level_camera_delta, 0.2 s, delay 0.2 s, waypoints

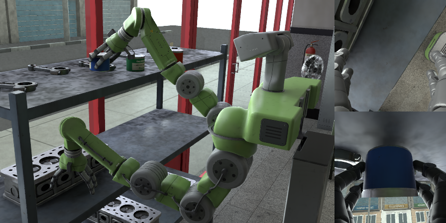R -264 253 1421, -67 70 25, -35 0 -94, 70, tips 19 -44 147, 18 42 147, -18 41 147, -18 -44 147. L -320 665 1150, -9 97 24, 99 10 -7, 126, tips 18 74 147, 18 -74 147, -18 -74 147, -18 74 147. Camera 1861, 1 31 95, 100 -3 0

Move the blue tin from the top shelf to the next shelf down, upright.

R501497498501501501485t500509500i500484498m500484498r500516498 L501500500500500500500
